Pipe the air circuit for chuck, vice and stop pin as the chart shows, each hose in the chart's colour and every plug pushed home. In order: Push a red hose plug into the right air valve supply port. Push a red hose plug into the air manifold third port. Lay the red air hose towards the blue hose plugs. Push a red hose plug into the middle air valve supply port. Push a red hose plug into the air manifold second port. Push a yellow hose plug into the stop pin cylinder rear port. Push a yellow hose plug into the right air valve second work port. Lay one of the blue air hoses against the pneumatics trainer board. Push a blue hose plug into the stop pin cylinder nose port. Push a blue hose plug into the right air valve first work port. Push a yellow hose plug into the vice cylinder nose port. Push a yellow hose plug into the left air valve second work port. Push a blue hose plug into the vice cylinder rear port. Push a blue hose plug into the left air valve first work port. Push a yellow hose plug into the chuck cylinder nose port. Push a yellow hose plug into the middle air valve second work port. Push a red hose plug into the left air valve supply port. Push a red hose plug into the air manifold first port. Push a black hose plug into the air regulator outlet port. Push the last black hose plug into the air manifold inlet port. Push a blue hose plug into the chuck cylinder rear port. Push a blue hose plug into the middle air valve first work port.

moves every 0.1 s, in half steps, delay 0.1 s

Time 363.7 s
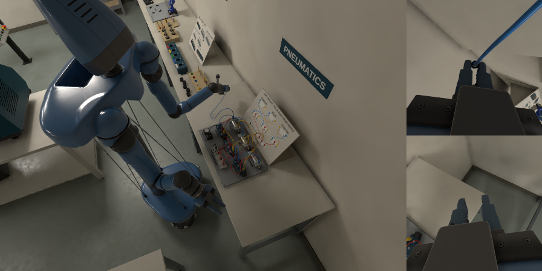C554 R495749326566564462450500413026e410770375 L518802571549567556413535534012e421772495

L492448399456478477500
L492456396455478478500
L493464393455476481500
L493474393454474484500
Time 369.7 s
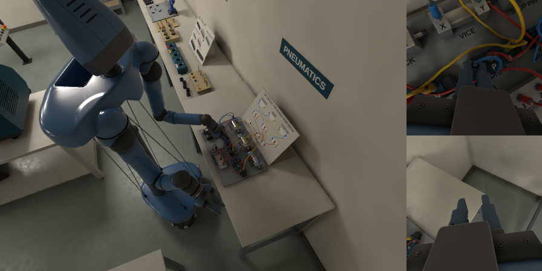C554 R494748326567564462450500413026e410770375 L511816462557581483470500405012e400771493

L497500500
hold
hold
hold
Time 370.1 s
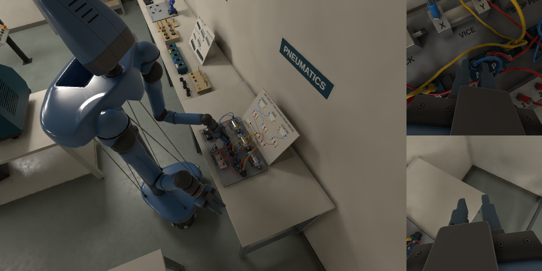C554 R495749326566565462450500413026e410770375 L510816462555582482470500405027e401771493

hold
hold
hold
L485476505
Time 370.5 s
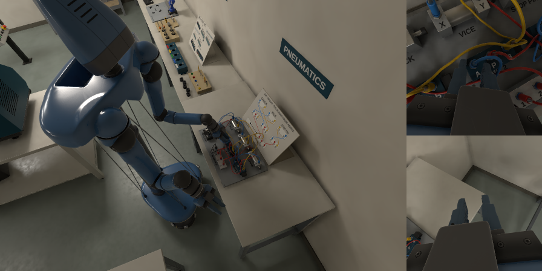C554 R495749326566564462450500413026e410770375 L510816462555582482470500405027e401771493

L468448509
L451426510501496502500
L440414507501492502500
L438424492501486504500
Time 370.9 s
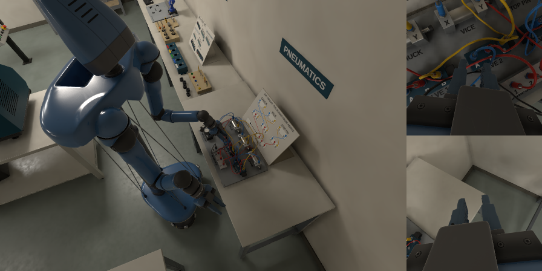C554 R495749326566564462450500413026e410770375 L502804464555582484472500404027e393770496

L444442474501478507500
L453462461501474507500
L458478454500474506500
L460482450500472506500
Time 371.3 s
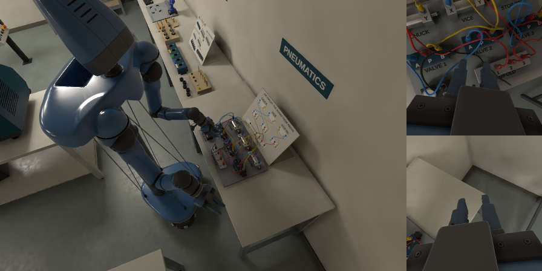C554 R495749326566564462450500413026e410770375 L490792457553585494488500401027e396770501

L460484450500472506500
L468496459501478504500
L479508473500486503500
L491508487
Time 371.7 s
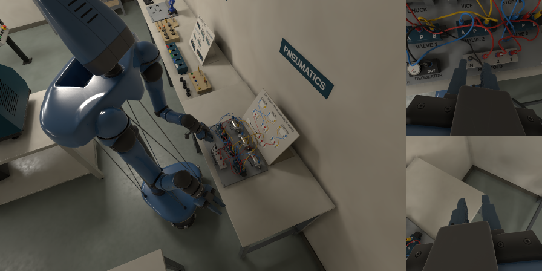C554 R495749326566564462450500413026e410770375 L482790448551586503507500400027e403771500

L497502497500498500500
L500500500
hold
L497498500501500502540
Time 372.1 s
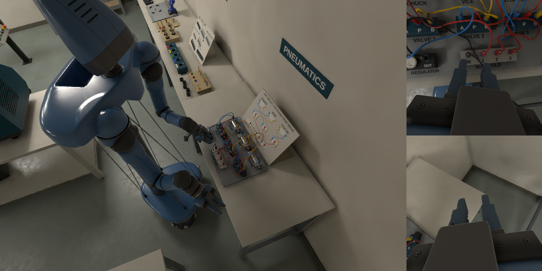C554 R495748326566564462450500413026e410770375 L482791447550586504509500400027e404771500

L492492499500500500540
L484486500500500500540
L479480503500500500540
L476476502500500500540
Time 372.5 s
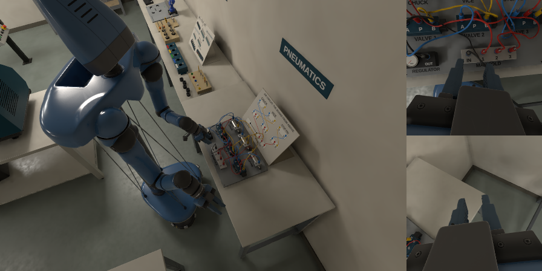C554 R495749326566564462450500413026e410770375 L479789447550586505509500400050e404771501

L479480503500500500536
L484486500
L492492499
hold
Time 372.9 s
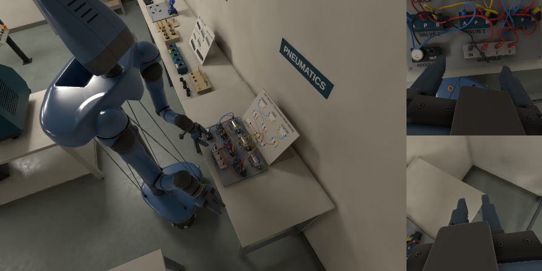C554 R495749326566564462450500413026e410770375 L475785447550586504508500400094e404771502

hold
hold
hold
hold
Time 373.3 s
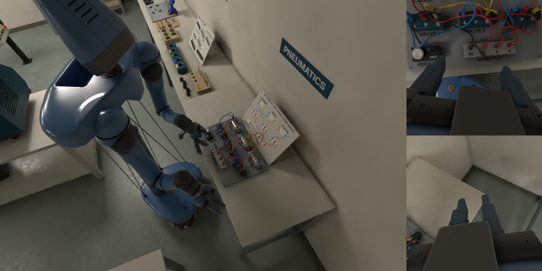C554 R495749326566564462450500413026e410770375 L475785447550586504509500400094e404771502

hold
hold
hold
hold
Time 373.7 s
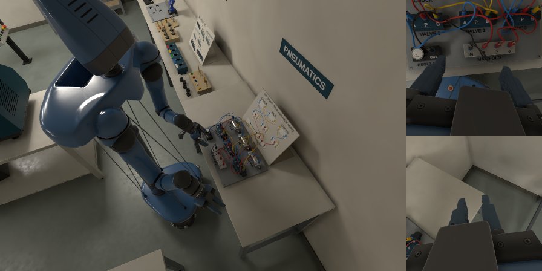C554 R495749326566564462450500413026e410770375 L475785447550586504509500400094e404771502

done
